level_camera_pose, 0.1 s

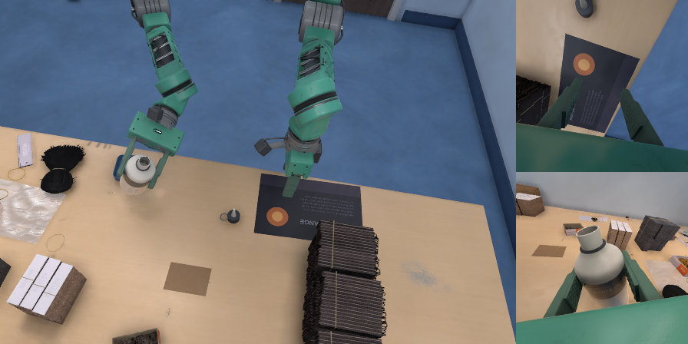R -205 686 433, -27 24 -93, -90 -40 16, 58. L 128 710 466, -5 100 -4, 6 4 100, 64. Base. Camera 795, 7 82 56, 100 -8 0
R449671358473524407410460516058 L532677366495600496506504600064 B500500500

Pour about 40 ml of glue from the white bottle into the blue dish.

R438672368465525410419444516049 L519679361497600497505503600046
